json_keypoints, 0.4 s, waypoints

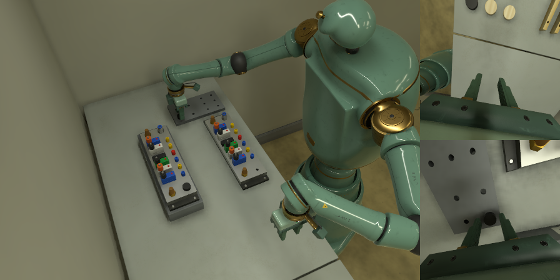R 591 -348 845, 0 0 -100, -11 99 0, 40. L 424 367 982, 0 0 -100, 99 11 0, 36. Camera 722 759 1920, -15 -64 -75, -96 28 -5
{"right": {"points": [590.5, -348.1, 965.0, 593.9, -377.4, 845.0, 587.5, -318.2, 845.1]}, "left": {"points": [424.0, 366.6, 1102.2, 451.7, 369.9, 982.2, 396.3, 363.6, 982.2]}}

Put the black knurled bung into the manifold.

{"right": {"points": [590.6, -347.5, 950.2, 594.0, -377.0, 830.2, 587.7, -317.7, 830.3]}, "left": {"points": [424.5, 367.1, 1102.4, 452.0, 370.3, 982.3, 396.6, 363.7, 982.4]}}
